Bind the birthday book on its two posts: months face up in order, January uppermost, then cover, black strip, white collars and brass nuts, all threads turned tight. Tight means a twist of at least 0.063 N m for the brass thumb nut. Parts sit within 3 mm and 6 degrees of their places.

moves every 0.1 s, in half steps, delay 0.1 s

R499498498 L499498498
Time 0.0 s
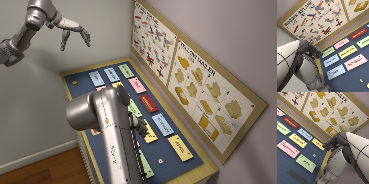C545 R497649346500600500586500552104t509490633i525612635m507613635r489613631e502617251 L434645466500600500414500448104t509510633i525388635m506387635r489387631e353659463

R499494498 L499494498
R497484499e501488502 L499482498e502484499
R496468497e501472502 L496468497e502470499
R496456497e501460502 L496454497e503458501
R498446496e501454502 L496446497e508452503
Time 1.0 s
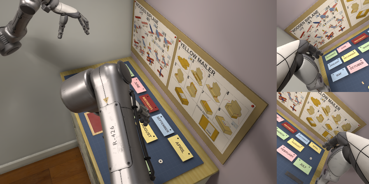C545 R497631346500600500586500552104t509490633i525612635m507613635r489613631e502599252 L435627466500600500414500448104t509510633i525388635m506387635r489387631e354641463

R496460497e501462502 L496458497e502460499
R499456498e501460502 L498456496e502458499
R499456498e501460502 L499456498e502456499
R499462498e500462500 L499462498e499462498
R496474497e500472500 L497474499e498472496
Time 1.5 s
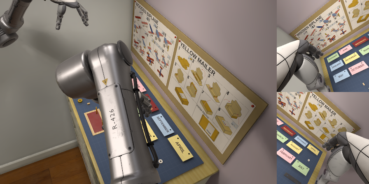C545 R497620346500600500586500552104t509490633i525612635m507613635r489613631e502588252 L435616466500600500414500448104t509510633i525388635m506387635r489387631e354630463

L498488496
hold
L499496498
hold
R499496498
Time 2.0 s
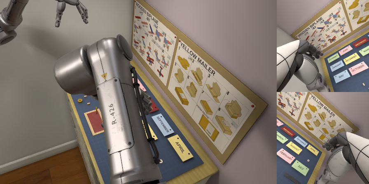C545 R497619346500600500586500552104t509490633i525612635m507613635r489613631e502587251 L435615466500600500414500448104t509510633i525388635m506387635r489387631e354629463

hold
Lr500503500
Lr499526500
Li501500500r499558482
Lr500562454
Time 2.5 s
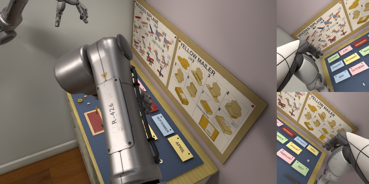C545 R497619346500600500586500552104t509490633i525612635m507613635r489613631e502587251 L435615466500600500414500448104t509510633i525388635m506387635r487419629e354629463

Lr501537447
Lr502512465
hold
Lr501500493
L499500498r500499495
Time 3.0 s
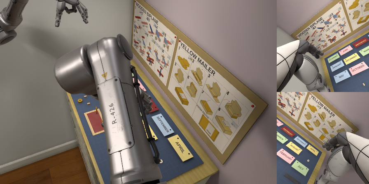C545 R497619346500600500586500552104t509490633i525612635m507613635r489613631e502587251 L435615466500600500414500448104t509510633i526388635m506387635r490458575e354629463

L506506499499500498500
L526526503496500497500e518522487
L553552503493500495500e535544471
L579582501490500494500e546564454
L597610493490502494500e556576438
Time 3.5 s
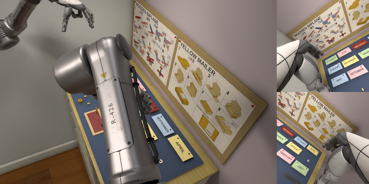C545 R497619346500600500586500552104t509490633i525612635m507613635r489613631e502586251 L445626467503600495414500448104t509510633i526388635m506387635r489457571e360637457

L609636481494502496500e563586421
L613654461498504496500e565588407
L611660440502506499500e565584393
L602654422507510501500e561574389
L588642409511512504500e554562390
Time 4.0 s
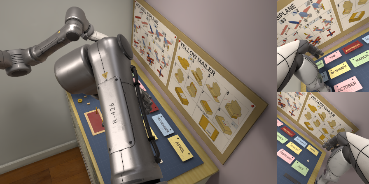C545 R497619346500600500586500552104t509490633i525612635m507613635r489613631e502586251 L477669454502600492411498454104t509510633i526388635m506387635r489457571e376658433

L572618408513512503500e544548400
L554588417512512501500e533534419
L536560437509510500500e522520442
L516530465506506499500e512510467
L504508489
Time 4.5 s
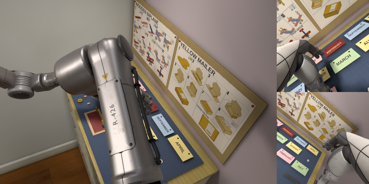C545 R497619345500600500586500552104t509490633i525612635m507613635r489613631e502586251 L488686439499600500408499461104t509510633i526388635m506387635r489457571e384666415

L497500499
hold
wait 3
L496496500
hold
hold
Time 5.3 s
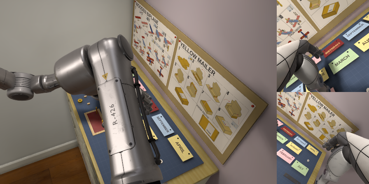C545 R497619345500600500586500552104t509490633i525612635m507613635r489613631e502586251 L488686439500600500408500461104t509510633i526388635m506387635r489457571e384667414

hold
B502501501
B510505506
B522512512
B532517518
B536519520
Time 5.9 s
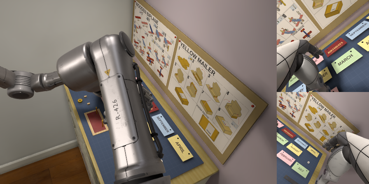C545 R499618353500600501584500554104t509490633i525612635m507613635r489613631e509587264 L488685446500600501409501459104t509510633i526388635m506387635r489457571e385666423

B534518520
B526514515
B514508508
hold
hold
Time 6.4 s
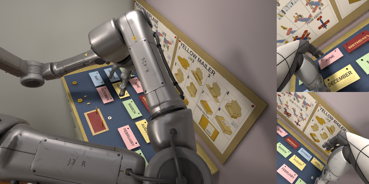C545 R505619377500600499581501558104t509490633i525612635m507613635r489613631e517586281 L489687468500600499411500454104t509510633i526388635m506387635r489457571e386667435

hold
hold
hold
hold
hold
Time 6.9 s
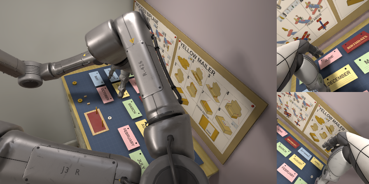C545 R506619375500600500581501558104t509490633i525612635m507613635r489613631e517586281 L489686467500600500411500454104t509510633i526388635m506387635r489457571e387666435

hold
hold
hold
hold
Rr500496501
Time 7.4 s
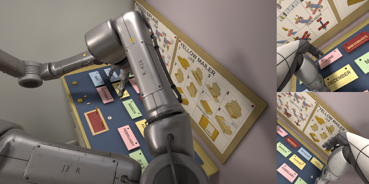C545 R505619374500600500581500558104t509490633i525612635m507613635r489613631e517586281 L489686467500600500411500454104t509510633i526388635m506387635r489457571e387667435

Rr499475498
Ri501500500r499439478
Rr500438450
Rr502464446
Rr502491465
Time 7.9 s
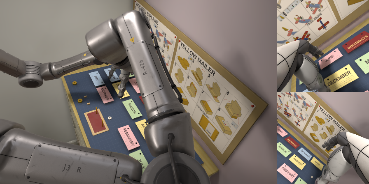C545 R505619375500600500581500558104t509490633i526612635m507613635r488545594e517586281 L489686467500600500411500454104t509510633i526388635m506387635r489457571e387667435

Rr501501489
Rr500500496
hold
R493502504502500504500
R486508512506500508500
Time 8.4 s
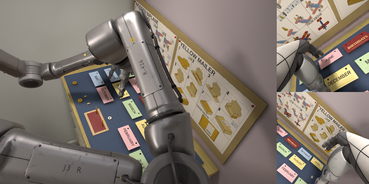C545 R505619375499600500581501558104t509490633i526612635m507613635r489543572e517587281 L489686467500600500411500454104t509510633i526388635m506387635r489457571e387667435

R478516522510498515500
R468524534516498523500
R458530546521500532500e498548510
R448530553525502541500e496558506
R440530559531504549500e490572507
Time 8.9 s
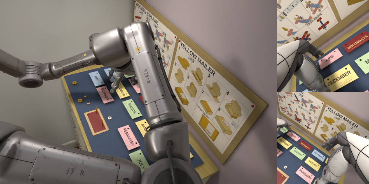C545 R495626385475596515580512559104t509490633i526612635m507613635r489543572e517597283 L489686467500600500411500454104t509510633i526388635m506387635r489457571e387667435

R435526566537508560500e485586505
R432518570540512570500e478600505
R439506571544518579500e468608503
R453494571548526586500e458616497
R473482567549532594500e448618495
